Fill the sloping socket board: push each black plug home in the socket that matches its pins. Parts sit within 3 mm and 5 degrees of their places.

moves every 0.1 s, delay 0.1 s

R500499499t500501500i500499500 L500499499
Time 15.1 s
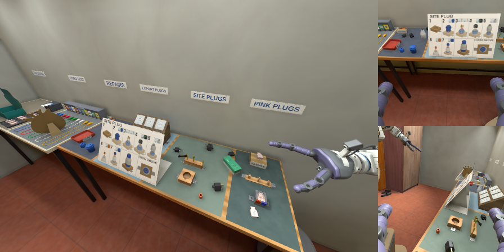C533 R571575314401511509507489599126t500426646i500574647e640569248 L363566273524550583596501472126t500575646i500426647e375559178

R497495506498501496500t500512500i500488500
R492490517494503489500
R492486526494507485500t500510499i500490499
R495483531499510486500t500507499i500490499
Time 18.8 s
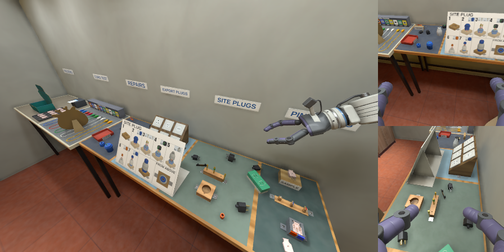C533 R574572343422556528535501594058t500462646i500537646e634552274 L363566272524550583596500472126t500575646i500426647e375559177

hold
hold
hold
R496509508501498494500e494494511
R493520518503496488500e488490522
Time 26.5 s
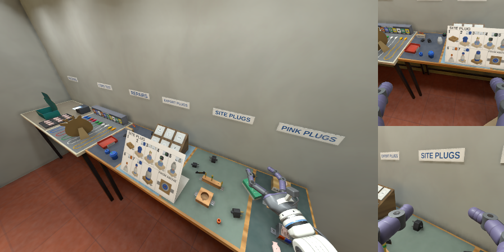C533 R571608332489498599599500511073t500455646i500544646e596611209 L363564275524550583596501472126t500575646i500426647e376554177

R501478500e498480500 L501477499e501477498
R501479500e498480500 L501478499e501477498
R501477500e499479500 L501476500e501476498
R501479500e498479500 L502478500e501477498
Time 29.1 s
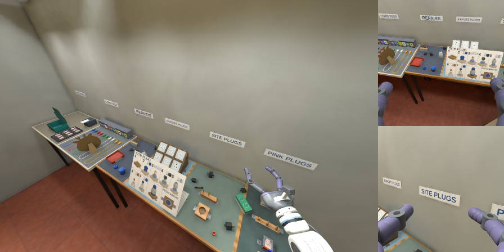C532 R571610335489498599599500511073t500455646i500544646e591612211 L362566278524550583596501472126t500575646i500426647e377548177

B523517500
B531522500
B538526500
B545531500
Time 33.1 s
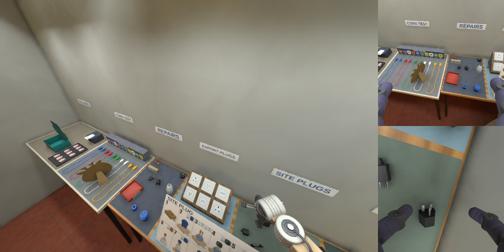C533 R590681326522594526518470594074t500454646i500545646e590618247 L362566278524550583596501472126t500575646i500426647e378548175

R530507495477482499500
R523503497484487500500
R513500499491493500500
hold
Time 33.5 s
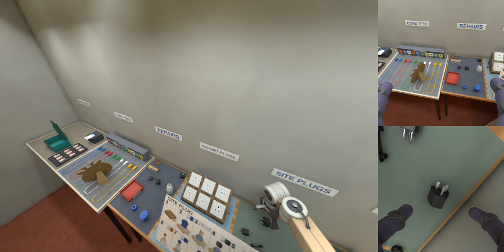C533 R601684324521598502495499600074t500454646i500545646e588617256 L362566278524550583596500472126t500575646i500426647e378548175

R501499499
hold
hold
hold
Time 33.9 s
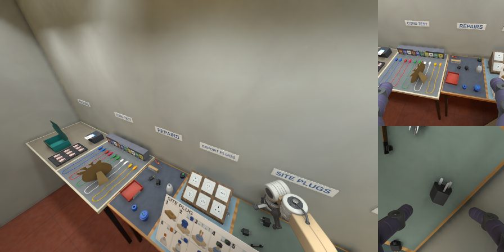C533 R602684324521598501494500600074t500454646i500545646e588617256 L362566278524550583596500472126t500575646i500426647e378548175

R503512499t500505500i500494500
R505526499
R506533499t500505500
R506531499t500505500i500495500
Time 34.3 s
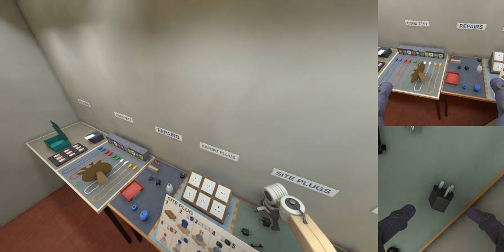C533 R603692324521598501494501600065t500459646i500540646e590616259 L362566278524550583596500472126t500575646i500426647e378548175

R505526499t500505500i500495500
R503519499t500505500i500495500
R502509499t500505500i500495500
Rt500505500i500495500
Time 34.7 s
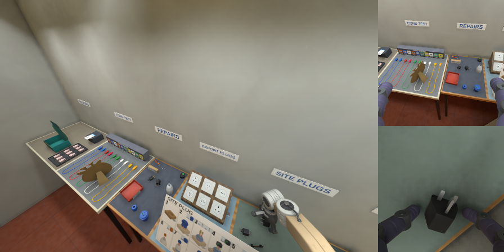C533 R604701323521598501494500600054t500464646i500535646e590615262 L362566278524550583596500472126t500575646i500426647e377548175

Rt500505500
Rt500505500i500495501
Rt500505500
Rt500505500i500495500
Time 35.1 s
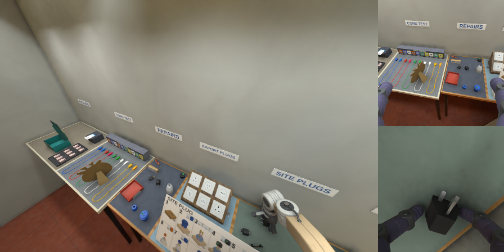C533 R604701323521598501494500600045t500469646i500531647e590615262 L362566278524550583596500472126t500575646i500426647e378548175

R500501499500501500500t500505500i500495500
Rt500505500i500494500
Rt500501500i500499500
Rt500513496i500481494 L502498499
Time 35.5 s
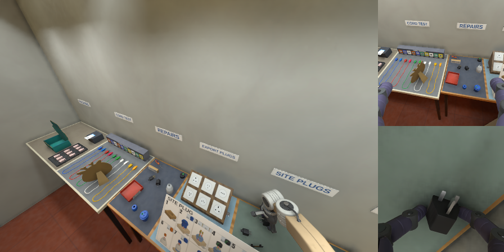C533 R604701324521598501495500600039t500473647i500529647e590615262 L362566278524550583596500472126t500575646i500426647e378548175

Rt500525490i500463484
Rt500534483i500453474
Ri500455476
Rt500534484i500455475
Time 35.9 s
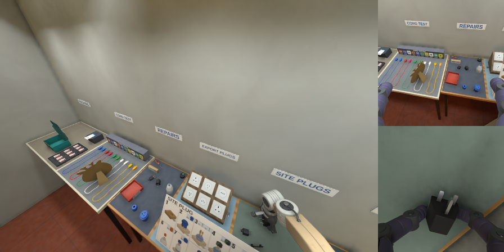C533 R604701323521598501495500600033t500476645i500525646e590615262 L362566278524550583596501472126t500575646i500426647e378548175

Rt500533484
R501497499
R501485499
R500471498500501501500t500530486i500457478
R496462489501506507500t500525490i500464484
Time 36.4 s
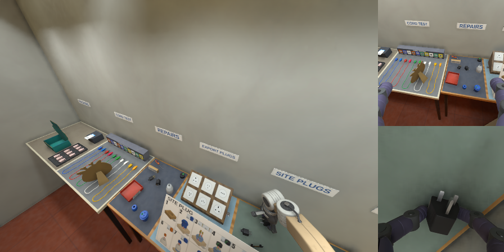C533 R604697323521598501495500600033t500476645i500525646e590615259 L362566278524550583596500472126t500575646i500426647e377548175

R494461478501513513500t500528488i500460481
R493471470501522515500t500531486i500456477
R490484470500530514500t500533485i500454475
R487496485498535506500
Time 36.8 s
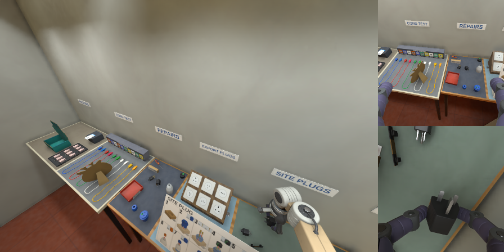C533 R601685316507600501512498599033t500476645i500525646e581619252 L362566278524550583596501472126t500575646i500426647e378548175

R486504503495536496500
R487514518492532489500
R491523523491526487500
R496530517494516489500
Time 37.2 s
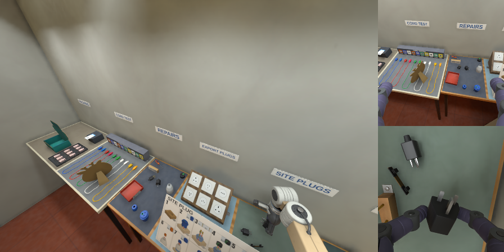C533 R595688317509599490560502580033t500476645i500525646e582617259 L362566278524550583596501472126t500575646i500426647e378548175

R500533507498507494500
R500527500500502499500
R500517499
R500508500
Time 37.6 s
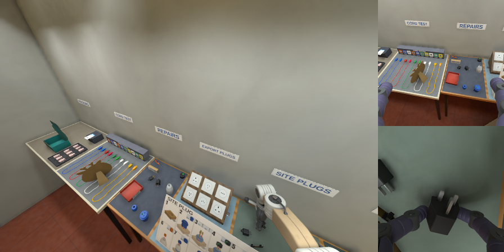C533 R595699319516597484569500572033t500476645i500525646e582614266 L362566277524550583596500472126t500575646i500426647e378548175

Rt500530486i500457477
Rt500525490i500464484
Rt500528488i500460481
R501499500500500500500t500531486i500456477
hold
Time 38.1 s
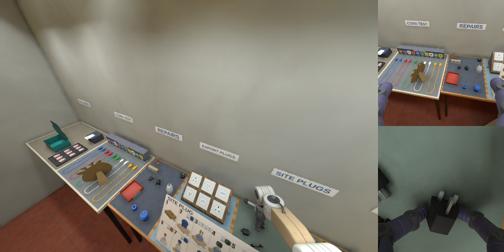C533 R595701320516598485569500572033t500476645i500526646e581614268 L362566278524550583596500472126t500575646i500426647e378548175

hold
hold
Rt500527489i500461482
R500500499501500501500t500512497i500482495
R500498498507502506500t500499500i500501500
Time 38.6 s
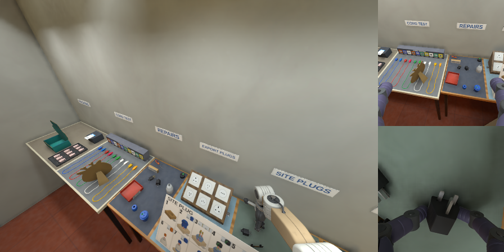C533 R595701320516598485569500572033t500476645i500526646e581614268 L362566278524550583596500472126t500575646i500426647e378548175

R501496498514504512500t500497500i500502500
R504495497521506517500t500496500i500504500
R506495496524508519500t500491500i500508500
R507498494525508520500
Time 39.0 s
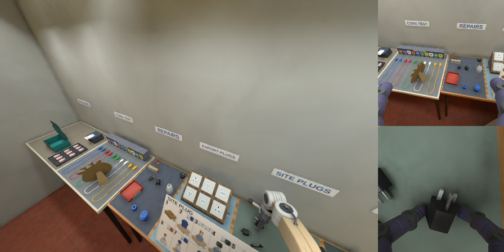C533 R594700320497600506574498568041t500471646i500529646e575619255 L362566277524550583596501472126t500575646i500426647e378548175

R507501493526508521500i500504500
R506504493525508520500
R504506494524508520500
R502505496521507517500
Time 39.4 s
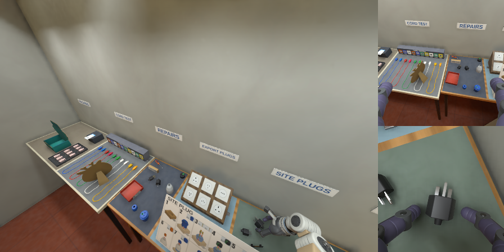C533 R596700319472587542581498558053t500465646i500535646e572618257 L362566278524550583596500472126t500575646i500426647e378548175

R502502499516505512500
R502500499509503507500
hold
hold
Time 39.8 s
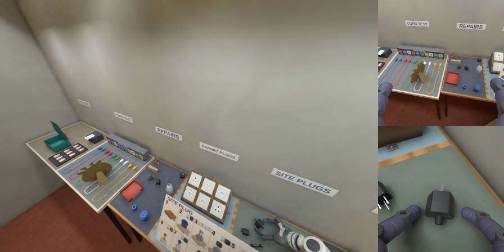C533 R596701319464572559585500553053t500464646i500535646e579618257 L362566278524550583596501472126t500575646i500426647e377548175

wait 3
R501500499
hold
R501500499
hold
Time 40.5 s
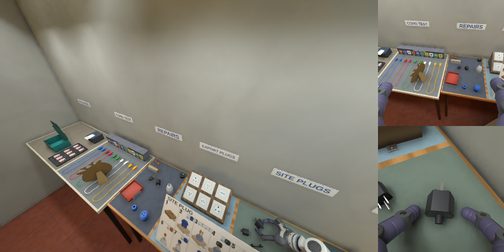C533 R596701319463572559585500553053t500464646i500535646e579618257 L362566278524550583596501472126t500575646i500426647e378548175

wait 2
R498500501500503500500t500504500i500495500
R496500503500505500500
R496500503500504500500t500504500
R499500501500502500500t500504500i500496500
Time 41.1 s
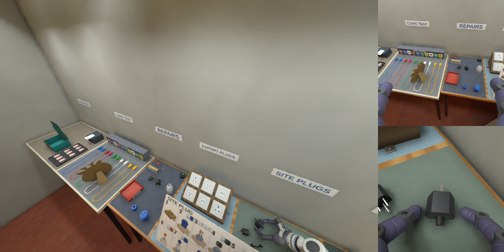C533 R595701320466572561587500549047t500468646i500532646e576618257 L362566278524550583596501472126t500575646i500426647e378548175

Rt500504500i500496500
Rt500504500i500496500
Rt500504500i500496500
Rt500504500i500496500
Rt500504500i500496500
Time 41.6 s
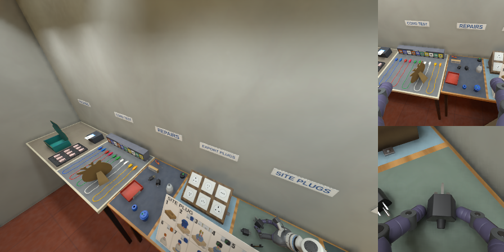C533 R595701320467572561588500548037t500473646i500526646e576618257 L362566278524550583596501472126t500575646i500426647e378548175

Rt500504500i500496500
Rt500506499i500492498
Rt500518494i500473490
Rt500530487i500458478
Rt500533483i500456474
Rt500534483i500455474
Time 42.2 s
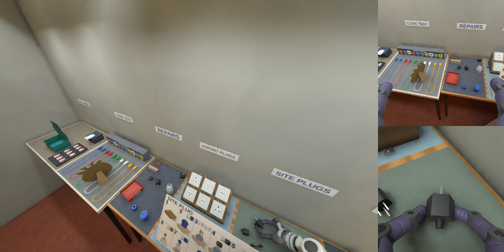C533 R595701320466572561588500548031t500475645i500523646e576618257 L362566278524550583596501472126t500575646i500426647e378548175

R501500500
R501498500t500528488i500461480
R501486500t500522492i500469486
R500473501499499501500t500516495i500476491
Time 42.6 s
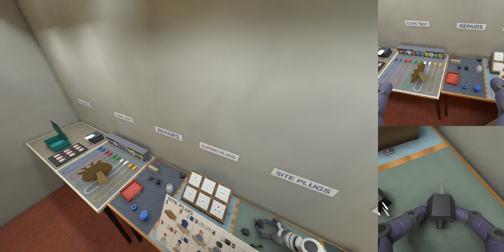C533 R595701320467572561588500548031t500476645i500523646e574618257 L362566278524550583596501472126t500575646i500426647e378548175

R496467502493496502500t500517495i500475491
R491467504485492503500t500521493i500470488
R484476507476491503500t500525490i500466484
R479486508469494502500t500528488i500462481
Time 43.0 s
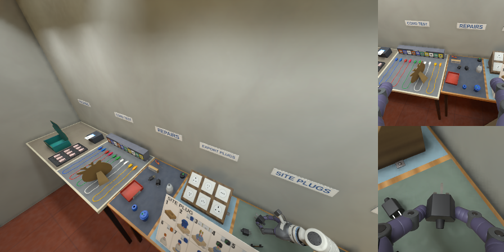C533 R592688321461579548584509553032t500475646i500523646e569616265 L362566278524550583596501472126t500575646i500426647e378548175

R475490504467502498500t500531486i500458477
R473488501469511493500t500533484i500454473
R471483500474519488500
R470477501479522484500
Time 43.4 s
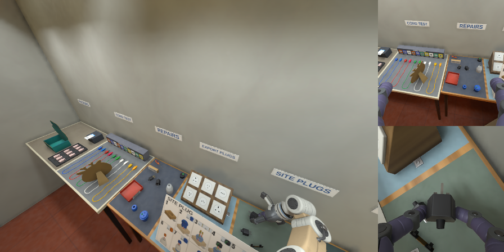C533 R582684321468594511589526538031t500476645i500523646e564617262 L362566278524550583596500472126t500575646i500426647e378548175

R472467505486522480500
R473458509492521478500
R472455512498520479500
R469460513500520482500e509495519
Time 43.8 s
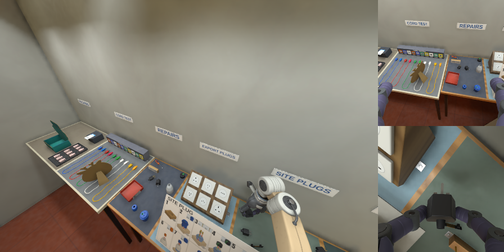C533 R571670324498600499600502505031t500476645i500524646e568618258 L362566278524550583596500472126t500575646i500426647e378548175

R461479511496521491500
R454500508492523501500
R452515504490523508500
R453523501490522511500
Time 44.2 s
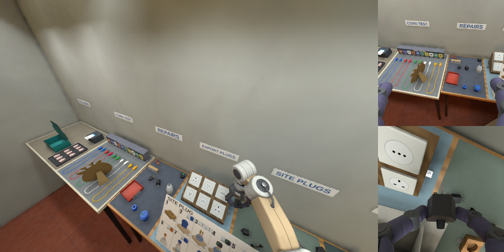C533 R555665327507599491596491474031t500476645i500523646e564614269 L363566278524550583596500472126t500575646i500426647e378548175

R459528499494518511500
R468530498499514509500
R481527497506508503500
R492521497510503497500
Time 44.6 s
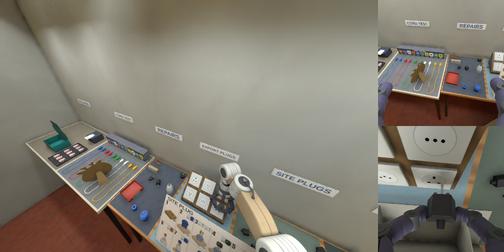C533 R538677327491598483588500452031t500476645i500523646e558612270 L363566277524550583596500472126t500575646i500426647e378548175

R499512498509501496500
Rt500530486i500457476
Rt500524490i500464483
Rt500518494i500472489
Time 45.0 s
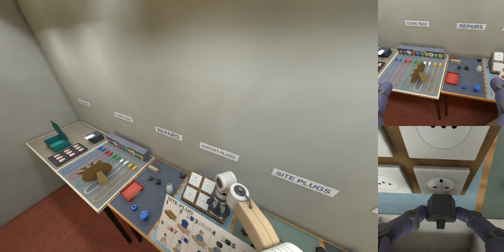C533 R537681327495600493587501451031t500476645i500524646e560614267 L363566277524550583596501472126t500575646i500426647e378548175

Rt500515496i500477492
R501500501t500515495
R502502502
R502503503
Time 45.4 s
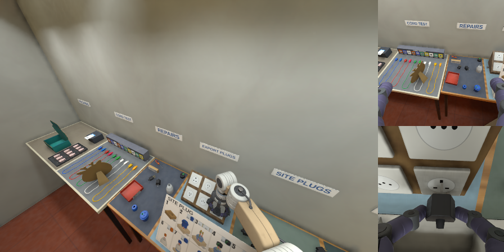C533 R537682327495600493587501451032t500475646i500524646e560614267 L363566277524550583596500472126t500575646i500426647e378548175

R502503503499500499500
R502503504
R503502503
R502501502t500518494i500473490
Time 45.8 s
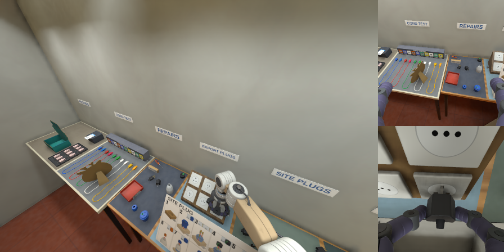C533 R538684329496600492587499451032t500475646i500524646e560613270 L363566278524550583596501472126t500575646i500426647e378548175

Rt500522492i500469487
Rt500525490i500464483
Rt500528487i500460479
R502500500t500533484i500454473
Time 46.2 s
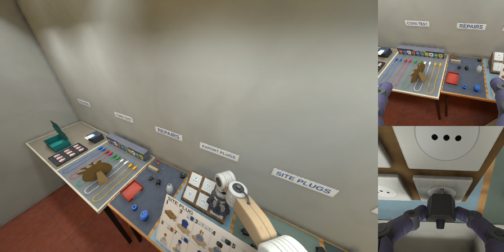C533 R538684329496600492587499451031t500476645i500524646e560613270 L363566278524550583596500472126t500575646i500426647e378548175

R503502502
R504505504
R504506505
R505506506
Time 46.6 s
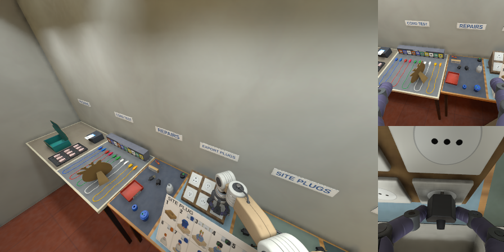C532 R539685330496600491587499451031t500476645i500524646e560612272 L363566278524550583596500472126t500575646i500426647e378548176

R505507507
R506508507501500501500
hold
hold
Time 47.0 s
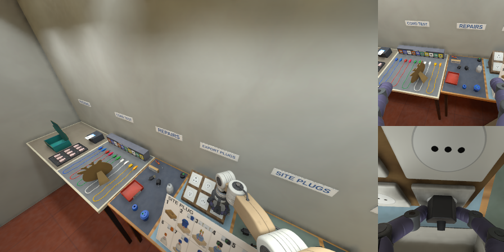C532 R539686332495600492588500452031t500477645i500524646e561611274 L363566278524550583596501472126t500575646i500426647e379548176

hold
R503502502t500529487i500457477
R501498499500500500500t500514496i500479493
R499487496t500499500i500500501
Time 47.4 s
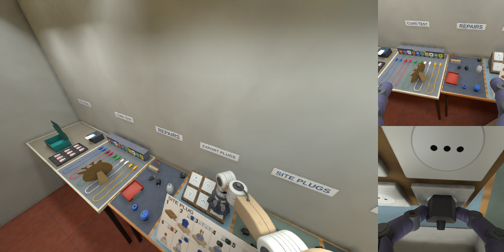C532 R539686331495600492587500452031t500476645i500524646e560612273 L363566278524550583596501472126t500575646i500426647e378548176

R499473493501500501500t500498500i500502500
R510461491506503503500t500497499i500504499
R526459490509506504500t500488500i500513499
R543471488509507501500t500487500
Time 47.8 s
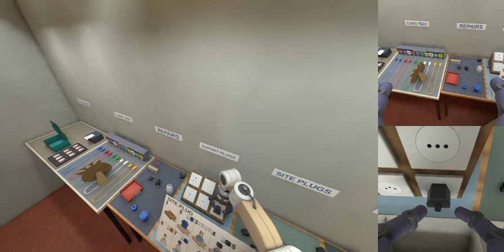C533 R543673328492600499585507448043t500470645i500529646e561616262 L363566277524550583596500472126t500575646i500426647e378548175

R552484486507508498500
R557493484506509497500t500496500
R557497483506510497500
R557501482508511496500t500499501e511505470
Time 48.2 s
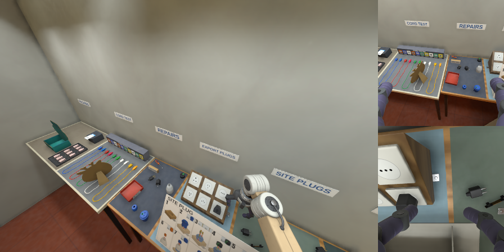C533 R562669323494599509580510440061t500461645i500538646e566619253 L363566278524550583596501472126t500575646i500426647e378548175

R554506482509511496500i500501501
R553513482511513496500
R551519482512514496500
R550524482513515495500
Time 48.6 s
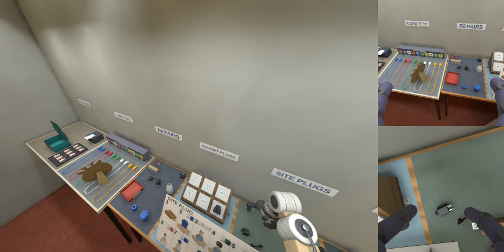C533 R586674316503597525567517428063t500460646i500539647e568621236 L362566278524550583596500472126t500575646i500426647e378548175

R549527482513516495500
R549524482510517494500e509497476
R551520481506518494500e516498483
R552513482501518494500
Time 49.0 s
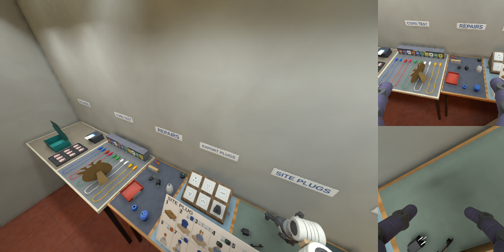C532 R607684309517592536550523416063t500460646i500539647e570620227 L362566278524550583596500472126t500575646i500426647e378548176

R553509482498519494500
R555504482495519493500
R553501483492518494500
R553498483490518494500
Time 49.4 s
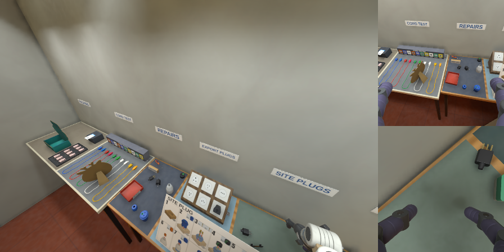C533 R630686301533591523528514405063t500460646i500539647e579620230 L362566278524550583596501472126t500575646i500426647e378548176

R549496485490517495500e537495515
R540495488492514496500
R530495492493511497500
R515497495
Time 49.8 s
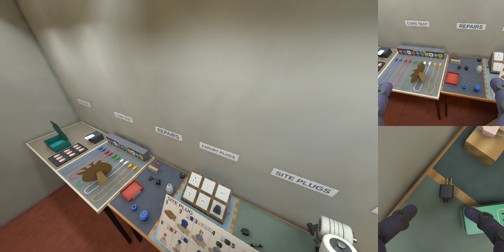C533 R646685296541591505508501400063t500460646i500539647e591618235 L362566278524550583596501472126t500575646i500426647e377548175

hold
hold
hold
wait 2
R500500501
